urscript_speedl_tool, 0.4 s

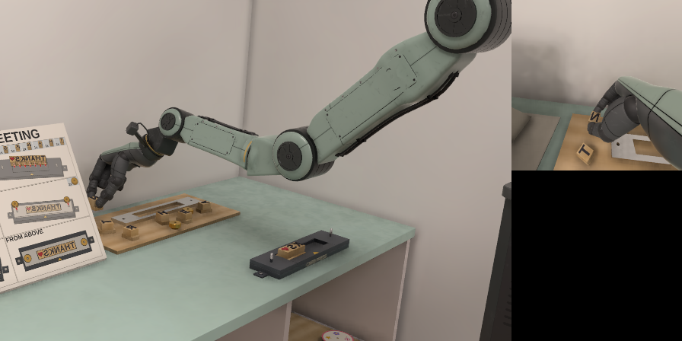R -326 511 1554, -38 87 -31, -64 -1 77, 8, tips 19 38 148, 20 78 150, 8 52 86, -13 48 76. Base. Camera 585, 2 26 97, 100 -8 0

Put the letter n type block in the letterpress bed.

speedl(in_tool([-0.141, -0.168, -0.109, 0.19, 0.00, -0.34]), a=5)
rq_move(255)
set_thumb([0.000, 0.002, 0.002])
set_index([0.000, -0.004, 0.000])
set_middle([0.000, 0.001, -0.014])
set_ring([0.000, 0.003, -0.012])
set_base([0.000, 0.000, 0.000])
